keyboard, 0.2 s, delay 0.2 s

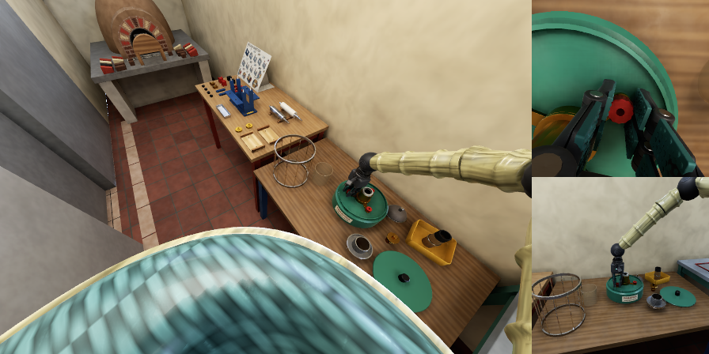R 451 802 517, 0 100 0, -24 0 97, 23. Base. Camera 1619, 0 79 61, 100 0 0

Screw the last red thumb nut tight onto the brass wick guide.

> e24 x8
